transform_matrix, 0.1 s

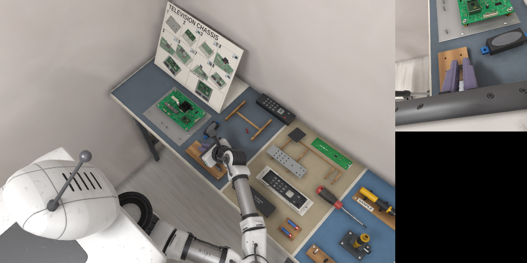R 612 119 39, 1 77 -64, 100 -1 0, 8. Base. Camera 245 -395 1282, 28 41 -87, 70 -71 -10
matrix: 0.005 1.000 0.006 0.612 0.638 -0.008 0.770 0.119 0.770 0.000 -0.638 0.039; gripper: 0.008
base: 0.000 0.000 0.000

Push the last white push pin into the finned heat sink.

matrix: 0.005 1.000 0.006 0.615 0.638 -0.008 0.770 0.123 0.770 0.000 -0.638 0.061; gripper: 0.000
